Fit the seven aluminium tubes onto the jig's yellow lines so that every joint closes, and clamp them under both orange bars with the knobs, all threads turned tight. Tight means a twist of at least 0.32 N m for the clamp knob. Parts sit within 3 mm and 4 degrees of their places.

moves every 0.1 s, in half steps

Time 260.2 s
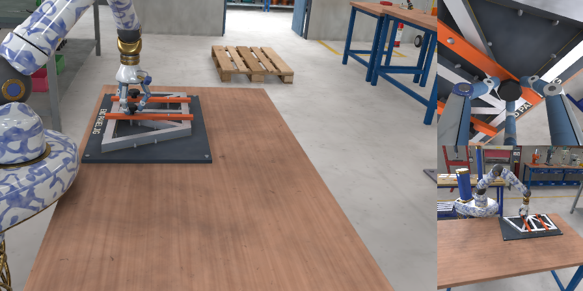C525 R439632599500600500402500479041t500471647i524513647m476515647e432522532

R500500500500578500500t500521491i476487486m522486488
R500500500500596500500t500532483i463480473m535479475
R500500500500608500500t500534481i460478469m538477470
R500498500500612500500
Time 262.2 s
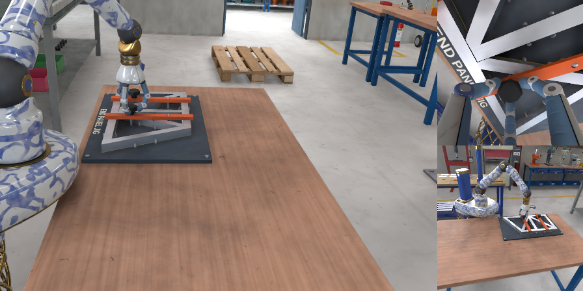C525 R439633599500600500565500424036t500474646i522512646m477514646e400521547

R502498498500614500500
R502498498500612500500
R502498498500608500500
R500498498500592500500
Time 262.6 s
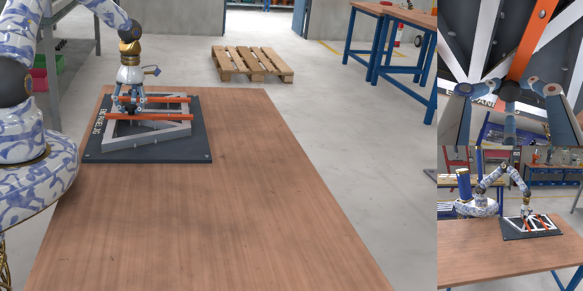C525 R439633599500600500495500400036t500474646i521513646m477513646e393523550

R500498498500566500500
R500498500500536500500
Rt500527486i466482477m533479477
R500498500500502498500t500523490i471485483m528481483
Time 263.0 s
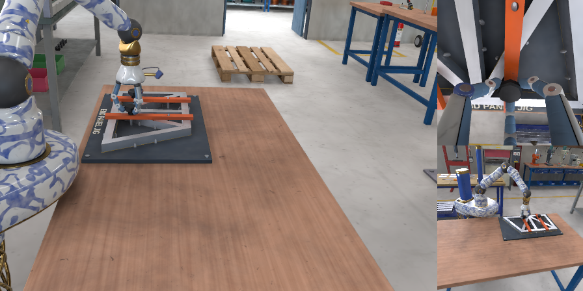C525 R439633599500600500464500407036t500474646i522513646m477514646e391524551

Rt500525488i469484481m530480481
Rt500523489i470485482m528481482
Rt500519492i475487487m523484487
Rt500507498i491495497m509494497
R500498500500498500500t500499500i501500500m500500501
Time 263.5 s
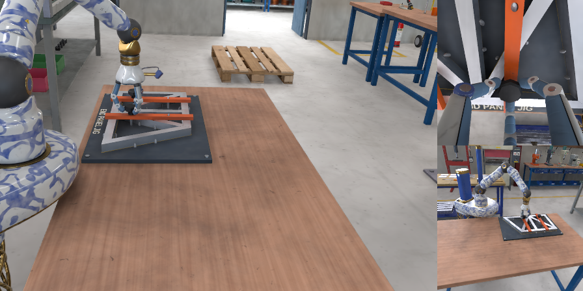C525 R439632599500600500464500407038t500473646i522513646m476514646e390524551

Rt500499500i501500500m499500500
R500500500500496500500t500499499i501501499m499501499
R500500500500492500500t500498499i501501499m499501499
R500500500500486500500t500495500i506503500m496503500
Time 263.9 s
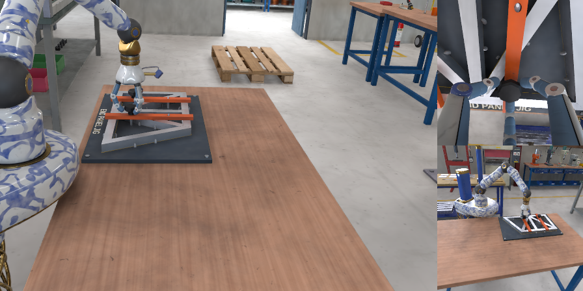C525 R439632599500600500469500405043t500470646i524515646m473515646e391524551

R500498500500472500500t500492500i508504500m493504500
R500498498500458500500t500494501m495503501
R502500498500440500500
R500500500500420500500
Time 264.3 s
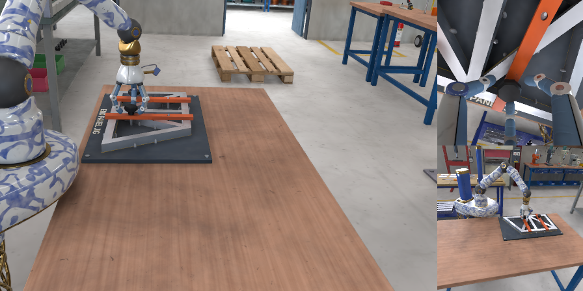C525 R439632599500600500507500400058t500463647i532519646m468519647e393523550

R500500500500406500500i500500501
R500498500502394500500
R500498500502390500500
R500500500500390500500
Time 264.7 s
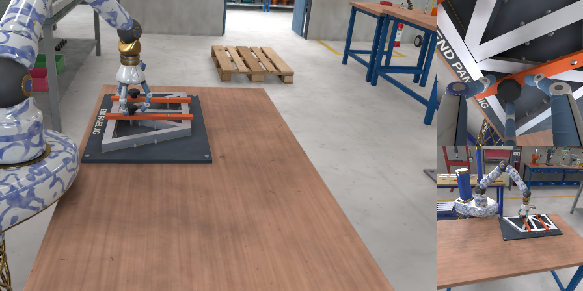C525 R439632599500600500578500437058t500463647i532519647m468519647e400520547

R500500500500390500500
R500500500500390498500
R500498500500388498500
R500498500500388500500
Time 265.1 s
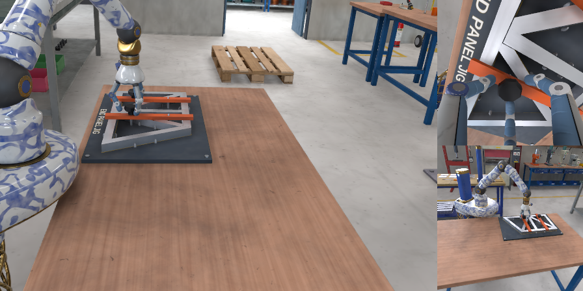C525 R439632599501600500600499507058t500463647i531519647m468519647e406519544

R500500500500390500500
R500500498500390500500
R500500498500390500500
R500500500500390500500
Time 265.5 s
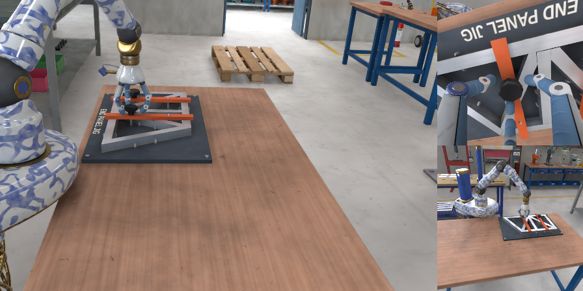C525 R439632599500600500551499586058t500463647i531518647m468519647e413518541

R500500500500390500500
R500500500500390500500
R500500500500388500500
R500500500500388500500
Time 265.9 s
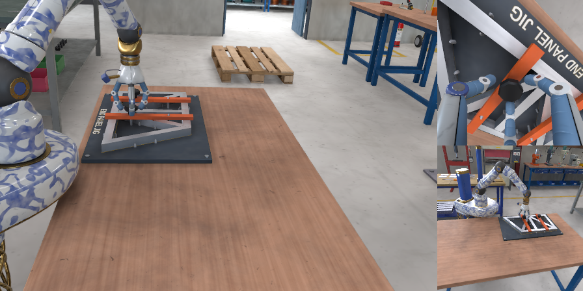C525 R439632599500600500469500595058t500463647i531518647m468519647e419519538

R500498500500390500500
R500498500500390498500
R500500500500388498500
R500500498500390500500
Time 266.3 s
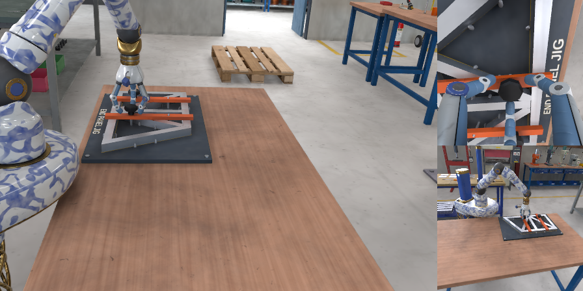C525 R439632599500600500408500538058t500463647i531518647m468519647e426520535

R500500498500390500500
R498500500500392500500
R498500500500408500500
R500500500502432500500
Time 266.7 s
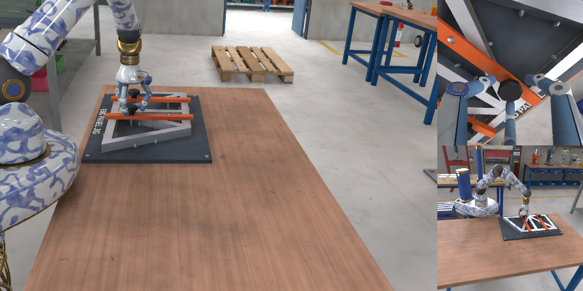C525 R439632599500600500404500471058t500463647i531518647m468519647e432523533

R500500500502464500500
hold
hold
Rt500503500i497498500m503498500
Rt500505500i495497500m505497500
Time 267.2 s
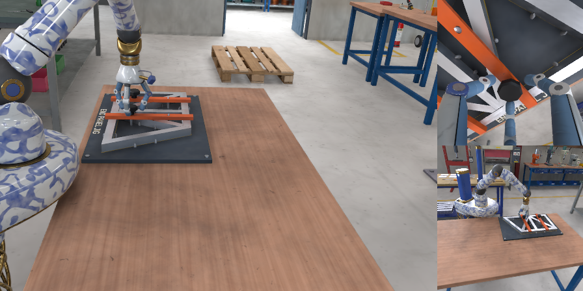C525 R439632599500600501410500456056t500464647i531518647m468518647e433523532

R500500500500502500500t500505500m505497500
R500500500500504500500t500505500i495497500m505497500
R500498500500506500500t500505500i495497500m505497500
R500498500500510500500t500505500i495497500m505497500
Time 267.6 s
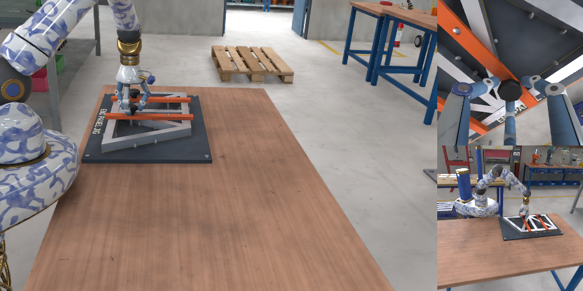C525 R439632599500600501409501459042t500471647i525515647m475515647e433523532

R500500500500520500500t500505500i495497500m505497500
R500500500500534500500t500507497i491495496m509494496
R500500498498558500500t500520491i474486486m524485486
R500500498498578502500t500531483i462479472m537478473
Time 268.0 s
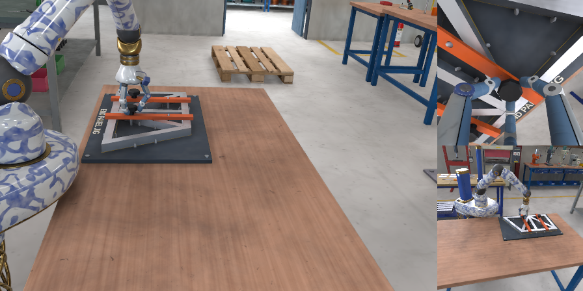C525 R439632599500600500401500486037t500473646i523513647m477514647e431522533

R500500500500596500500t500533481i460477469m539477469
R500498500500608500500
R500498500500612500500m538476470
R500498498500612500500
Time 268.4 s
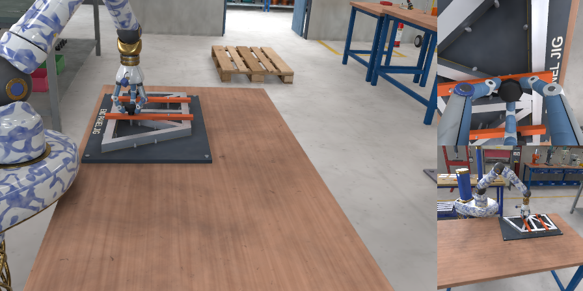C525 R439633599500600500420500561036t500474646i522513646m478514646e424520536

R500498500500612500500
R500498500500612502500
R500498500500612502500
R500498500498614500500
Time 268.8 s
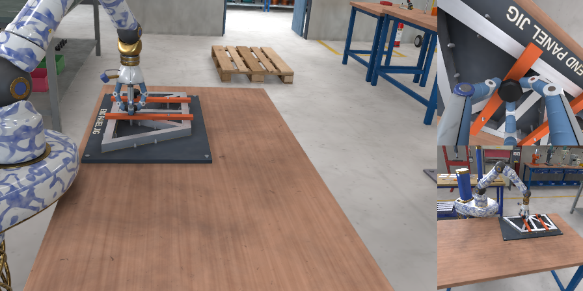C525 R439633599500600500495500600036t500474646i522513646m478514646e418519539

R500498500498612500500
R502498500500612500500
R502498500500612500500
R502498500500612500500
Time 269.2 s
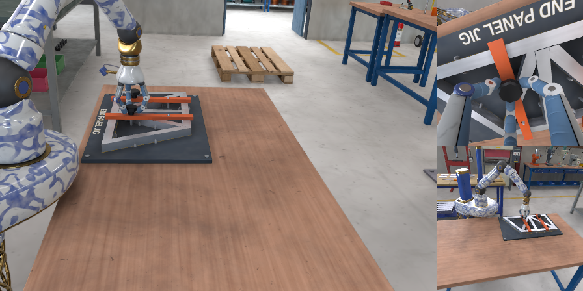C525 R439633599500600500573500569036t500474646i523513646m478514646e411519542

R502498500500612500500
R502498500500612500500
R502498500500612500500
R502498500500614500500i460478469m537475470
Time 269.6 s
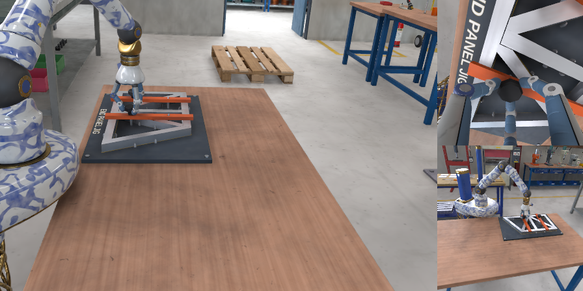C525 R439633599500600500599500489036t500474646i522513646m478514646e405520545

R502498500500612500500
R502498500500612500500
R502498498500612500500
R502498498500612500500
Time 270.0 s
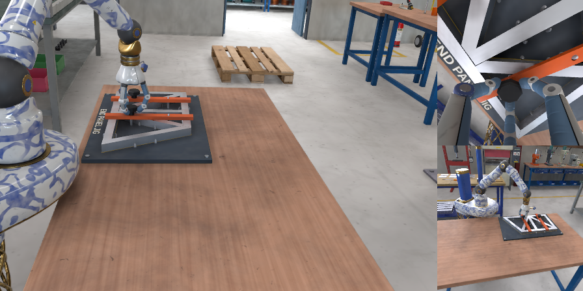C525 R439633599500600500564500423036t500474646i522513646m477513646e398521548

R502498500500612500500
R502498500500608500500
R502498500500590500500
R502498500500568500500
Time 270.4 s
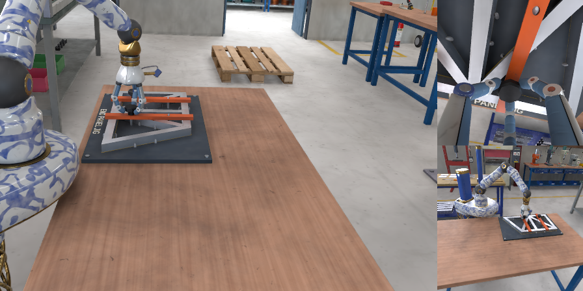C525 R439633599500600500480500402036t500474646i521514646m477513646e392524551

R502498500500538500500
hold
hold
R500500500500500500500
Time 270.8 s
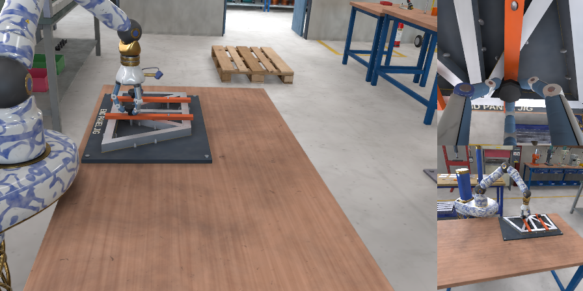C525 R439633599500600500463500407036t500474646i521514646m477513646e391525551

hold
Ri462476470m539477470
hold
R500500500500500500500
hold
